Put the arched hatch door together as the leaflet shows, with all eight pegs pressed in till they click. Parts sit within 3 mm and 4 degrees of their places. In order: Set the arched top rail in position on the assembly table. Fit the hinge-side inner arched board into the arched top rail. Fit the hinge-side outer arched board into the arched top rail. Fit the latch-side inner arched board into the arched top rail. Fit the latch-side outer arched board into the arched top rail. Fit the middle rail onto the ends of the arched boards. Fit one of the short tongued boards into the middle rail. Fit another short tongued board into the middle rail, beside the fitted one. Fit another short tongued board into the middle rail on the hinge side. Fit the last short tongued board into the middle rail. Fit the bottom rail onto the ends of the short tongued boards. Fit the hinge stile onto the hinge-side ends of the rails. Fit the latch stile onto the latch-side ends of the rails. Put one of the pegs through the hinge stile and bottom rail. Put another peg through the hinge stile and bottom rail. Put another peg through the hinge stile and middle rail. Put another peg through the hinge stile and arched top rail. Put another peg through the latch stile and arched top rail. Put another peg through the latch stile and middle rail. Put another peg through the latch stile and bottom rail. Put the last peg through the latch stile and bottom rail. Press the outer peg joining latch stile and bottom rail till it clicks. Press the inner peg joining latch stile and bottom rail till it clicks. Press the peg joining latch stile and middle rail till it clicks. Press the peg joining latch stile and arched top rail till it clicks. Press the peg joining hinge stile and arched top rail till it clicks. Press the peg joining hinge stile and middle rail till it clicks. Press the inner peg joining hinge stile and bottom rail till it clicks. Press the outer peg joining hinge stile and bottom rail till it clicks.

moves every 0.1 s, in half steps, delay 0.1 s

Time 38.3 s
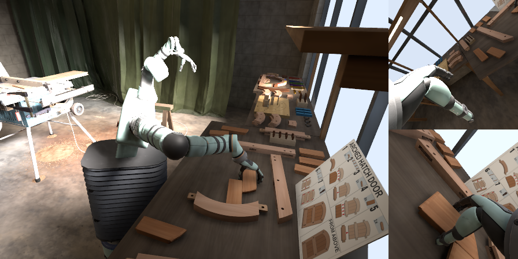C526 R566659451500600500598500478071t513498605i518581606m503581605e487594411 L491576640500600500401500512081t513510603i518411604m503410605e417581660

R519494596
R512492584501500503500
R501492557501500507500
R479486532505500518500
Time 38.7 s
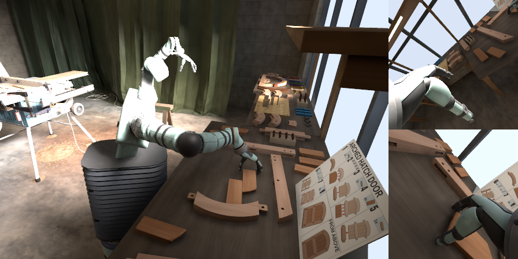C526 R569659469499600500598501478071t513498605i518581606m503581605e498597418 L491576640500600500401500512081t513510603i518411604m503410605e417582660

R459480515508500527500
R462482503507498525500
R476488496504498515500
R484494476501500507500
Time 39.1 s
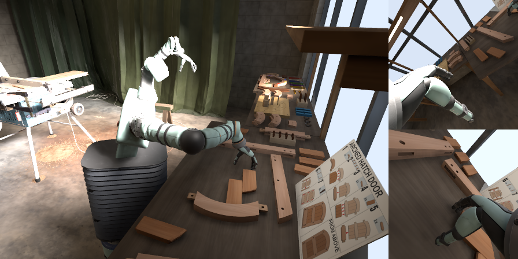C526 R563656474484599504596517479071t513498605i518581606m503581605e500595420 L491576640500600500401500512081t513510603i518411604m503410605e417582660

R486496457
R487496444
R486496437
R486498437
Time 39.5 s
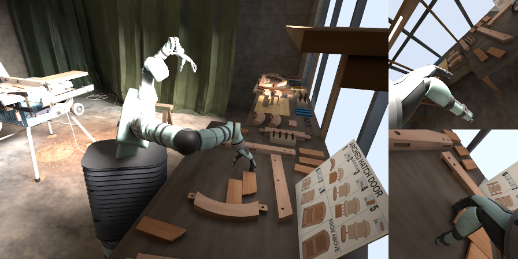C526 R560655466481598504596520479071t513498605i518581606m504581605e494593416 L491576640500600500401500512081t513510603i518411604m503410605e417582660

R486498442
R490498454
R492498468
R494498480
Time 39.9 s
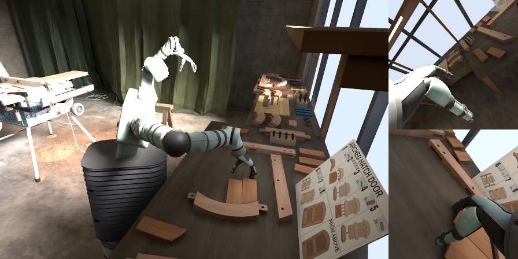C526 R557655454481598504596520479071t513498605i518581606m504581605e486592411 L491576640500600500401500512081t513510603i518411604m503410605e417582660

R495496487
hold
hold
hold
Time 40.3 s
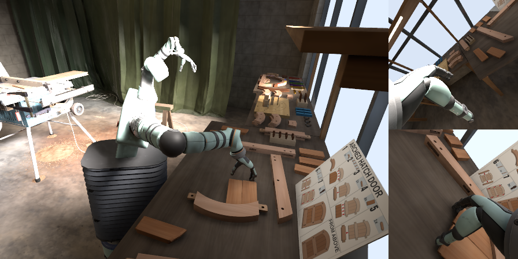C526 R557655451480598504596520479071t513498605i518581606m504581605e484591410 L491576640500600500401500512081t513510603i518411604m503410605e417582660

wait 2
R498492504501500498500
R500482511500500496500t500497500i500503500m500502500
R499458517498496488500
R498438530496492483500m500502500
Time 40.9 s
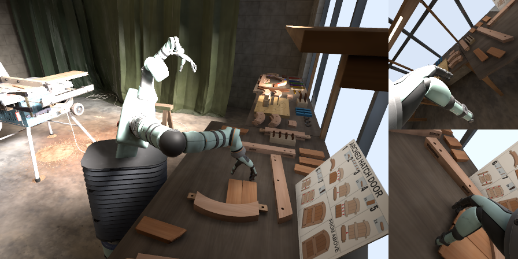C526 R557654452482598504596519479073t513497605i518582606m503582605e484591410 L491576640500600500401500512081t513510603i518411604m503410605e417582660

R501446564497480486500
R507468599499468493500
R509484620500462496500e567506542
R510492631502458496500
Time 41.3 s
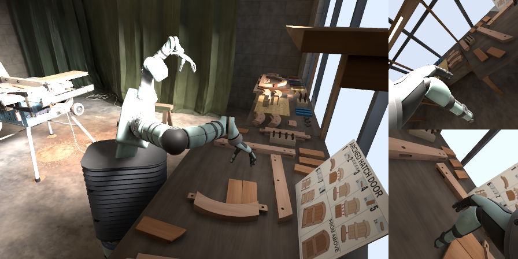C526 R558644465491600500599509494077t513495605i518584606m503583605e487590412 L491575640500600500401500512081t513510603i518411604m503410605e417581660

R508496632502458496500
R507496634502458496500
R507496634502458496500
R508496632503458497500
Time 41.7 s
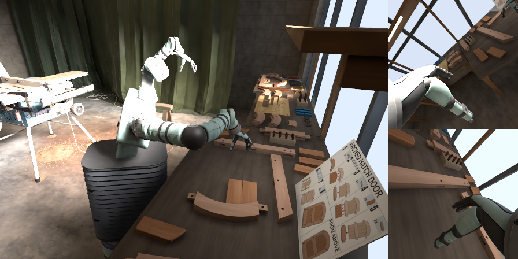C526 R561643494494600498597507525077t513495605i518584606m503583605e503593424 L491576640500600500401500512081t513510603i518411604m503410605e417582660

R508498632503456497500
R509498630502456496500
R510498631503458497500
R510498633503458497500
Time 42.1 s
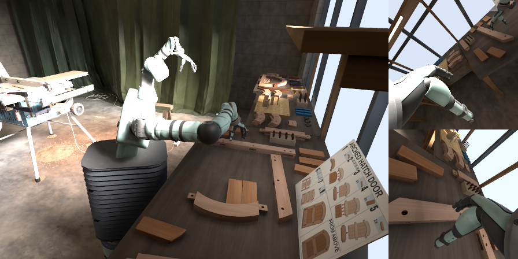C526 R563643524496600497583505555077t513495605i518584606m503583605e517597443 L491576640500600500401500512081t513510603i518411604m503410605e417582660

R509498630504458495500
R509498630506458496500
R509502630505458498500
R510508627503458497500
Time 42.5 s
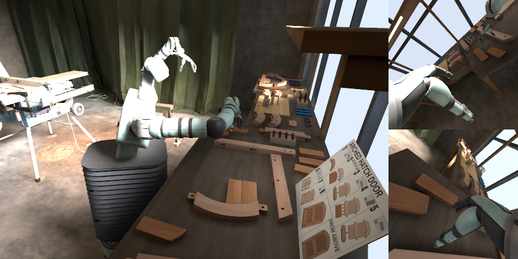C526 R566643553498600498562503579077t513495605i518584606m503583605e524603467 L491576640500600500401500512081t513510603i518411604m503410605e417582660

R509516611503464497500
R507522590505472498500
R504516552505482498500
R502508516
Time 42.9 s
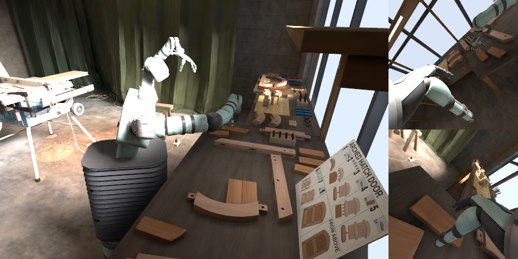C526 R568647580499600499536501593077t513495605i518584606m503583605e522609497 L491576641500600500401500512081t513510603i518411604m503410605e417582660

R501502498
R497500497501500498500
R497498497
hold
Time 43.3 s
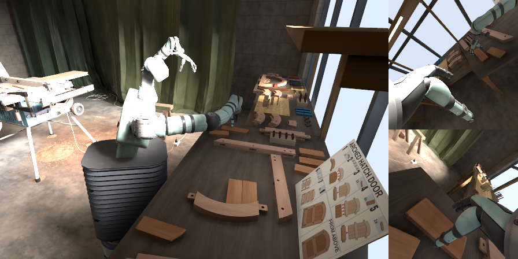C526 R568648581500600500535500594077t513495605i518584606m503583605e522610497 L491576640500600500401500512081t513510603i518411604m503410605e417582660

hold
hold
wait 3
R498496495
hold
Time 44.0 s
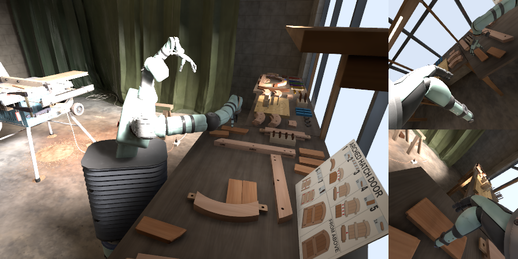C526 R568648581500600500535500594077t513495605i518584606m503583605e522610497 L491576640500600500401500512081t513510603i518411604m503410605e417582660

hold
hold
R496510494
R497524492500498500500t500501500i500498500m500498500
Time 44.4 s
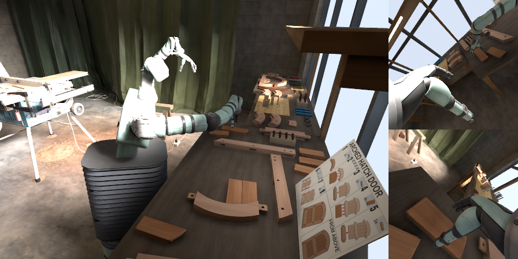C526 R568648581500600500535500594077t513495605i518584606m503583605e522610497 L491576640500600500401500512081t513510603i518411604m503410605e417582660

R499538493t500504500i500496500m500495500
R498546495i500496500e496522505
R497534497t500503500i500497500m500495500
R496512498t500503500i500497500m500495500
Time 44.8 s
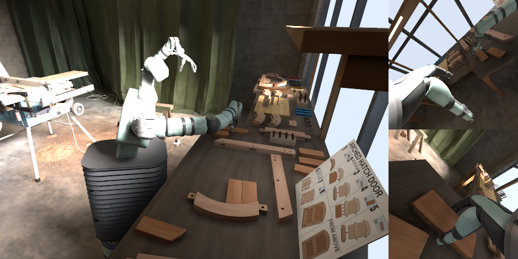C526 R568657580500600500534500594068t513499605i518580606m503579605e522614496 L491576640500600500401500512081t513510603i518411604m503410605e417582660

R496502498i500497500m500495500
Rt500503500i500497500m500495500
Ri500497500m500500499
Rt500502500i500497500m500501500
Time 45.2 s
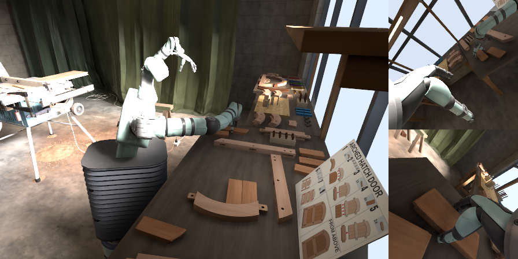C526 R568659580500600500534500594061t513502605i518576606m503574605e521615496 L491576640500600500401500512081t513510603i518411604m503410605e417581660

Rt500502500i500497500
Rt500502499i500497499
Ri500497500
Rt500503500i500498500m500498500
Rt500515500i500491500m500494499
Rt501527498i499483499m500490499
Rt502529496i499481498m500491499
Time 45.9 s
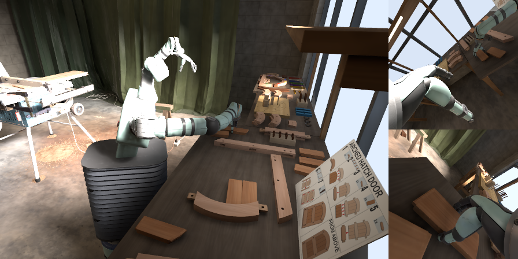C526 R568659580500600500534500594056t513505605i518573605m503574605e522615496 L491576640500600500401500512081t513510603i518411604m503410605e417581660

Rt502531494i499478497m500488498
hold
hold
R497480497t502530495
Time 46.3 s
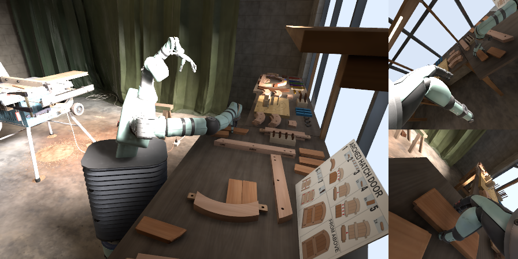C526 R568659580500600500534500594054t513506605i517572605m503573605e522615496 L491576640500600500401500512081t513510603i518411604m503410605e417581660

R497462497
R497444497500502500500
R494432493500506500500
R490432483500518500500
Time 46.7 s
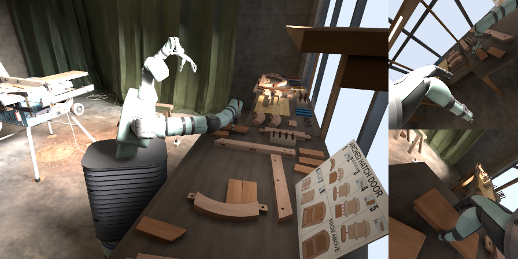C526 R568652580500600500534500594054t513506605i517572605m503572605e522611496 L491576640500600500401500512081t513510603i518411604m503410605e417581660

R485442469500534500500
R481456454500550500500
R477466448500556500500e506448446
R479474454500554500500e500450461
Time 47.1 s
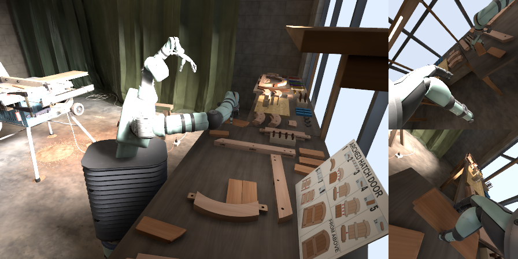C526 R566640574500600500556500583054t513506605i517572605m503572605e524602486 L491576640500600500401500512081t513510603i518411604m503410605e417581660

R482480462500546500500
R488488477499528502500
R494494489499512502500
hold
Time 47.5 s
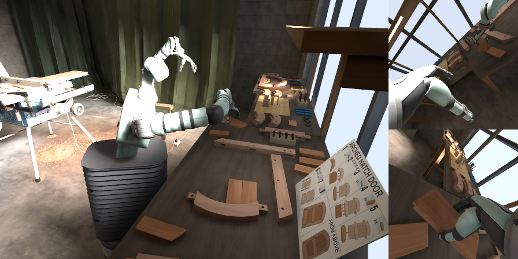C526 R562637566500600500580500560054t513506605i517572605m503572605e524593480 L491576640500600500401500512081t513510603i518411604m503410605e417582660

hold
hold
hold
B499497498
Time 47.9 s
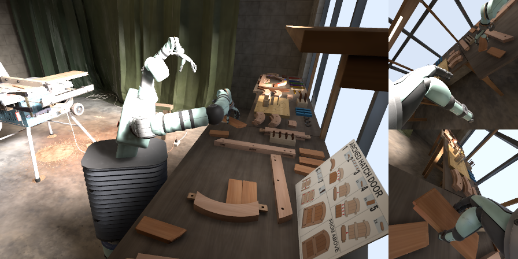C526 R562637566500600500581500559054t513506605i517572605m503572605e524593479 L491576640500600500401500512081t513510603i518411604m503410605e417582660

B495489492
B490477485
B484465477
B480456470
